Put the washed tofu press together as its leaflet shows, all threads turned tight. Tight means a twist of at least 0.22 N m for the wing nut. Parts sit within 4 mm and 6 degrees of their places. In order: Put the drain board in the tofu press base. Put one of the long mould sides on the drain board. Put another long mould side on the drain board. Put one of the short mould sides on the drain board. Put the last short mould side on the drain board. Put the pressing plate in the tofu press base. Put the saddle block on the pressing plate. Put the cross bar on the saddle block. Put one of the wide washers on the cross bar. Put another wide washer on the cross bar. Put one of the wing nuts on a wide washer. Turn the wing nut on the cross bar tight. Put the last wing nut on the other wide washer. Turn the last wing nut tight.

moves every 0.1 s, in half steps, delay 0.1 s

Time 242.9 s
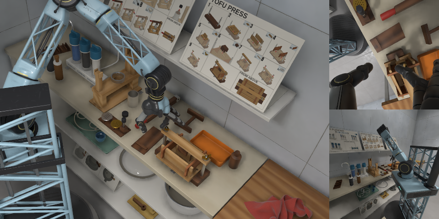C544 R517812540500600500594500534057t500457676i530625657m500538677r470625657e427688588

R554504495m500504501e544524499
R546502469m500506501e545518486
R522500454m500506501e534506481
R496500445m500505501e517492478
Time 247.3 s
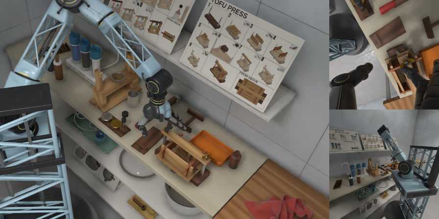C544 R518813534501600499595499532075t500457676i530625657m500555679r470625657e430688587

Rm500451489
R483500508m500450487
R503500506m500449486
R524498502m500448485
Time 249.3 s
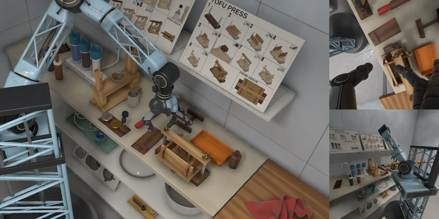C544 R523803533500600500594500535060t500457676i530625657m500541678r470625657e430687584

R441478437t500489500m500511500e471466473
R434480430t500488500m500512500e471466470
R433484429t500488500m500512500e472468469
R438488434e475470469
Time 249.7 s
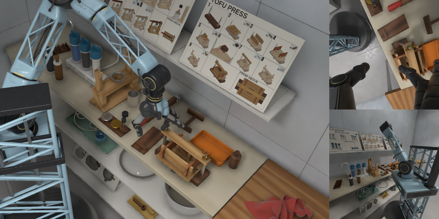C544 R512799521501600500594499535082t500446676i530625657m500552678r470625657e424679578

R454490450
R471494467
R487496484
hold
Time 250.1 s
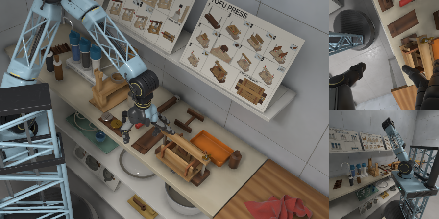C544 R503796510501600501594499535098t500438676i530625657m500560678r470625657e420674572

hold
hold
hold
hold
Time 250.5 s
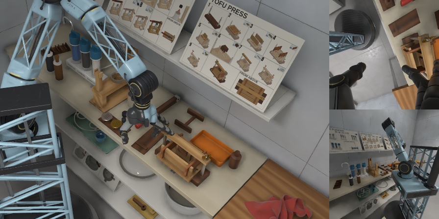C544 R502796510500600500594500535099t500438676i530625657m500560678r470625657e420674572

hold
hold
hold
hold
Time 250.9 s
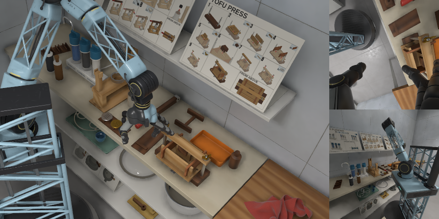C544 R502796510500600500594500535099t500438676i530625657m500560678r470625657e420674572

hold
hold
hold
hold
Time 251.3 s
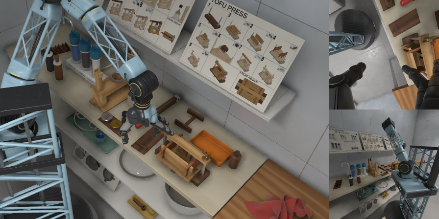C544 R502796510500600500594500535099t500438676i530625657m500560678r470625657e420674572

done
